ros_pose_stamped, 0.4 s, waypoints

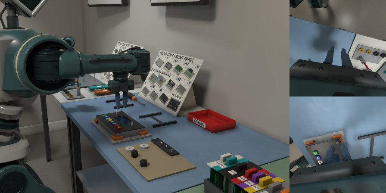R 472 3 73, 0 0 -100, 98 -20 0, 23. L 401 354 130, -1 0 -100, 19 98 0, 23. Base. Camera -311 -1129 507, 61 75 -27, 78 -63 0
right_pose: {position: {x: 0.4724, y: 0.0033, z: 0.0735}, orientation: {x: 0.776, y: 0.631, z: 0.000, w: 0.002}}
right_gripper: {position: 0.0228}
left_pose: {position: {x: 0.4014, y: 0.3535, z: 0.1302}, orientation: {x: -0.097, y: -0.995, z: 0.001, w: 0.003}}
left_gripper: {position: 0.0232}
base: {forward: 0.0000, left: 0.0000, turn_left: 0.000}

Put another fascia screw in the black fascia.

right_pose: {position: {x: 0.4504, y: -0.1365, z: 0.0868}, orientation: {x: 0.776, y: 0.631, z: -0.001, w: 0.002}}
right_gripper: {position: 0.0259}
left_pose: {position: {x: 0.4013, y: 0.3534, z: 0.1302}, orientation: {x: -0.097, y: -0.995, z: 0.001, w: 0.003}}
base: {forward: -0.0001, left: -0.0001, turn_left: 0.000}
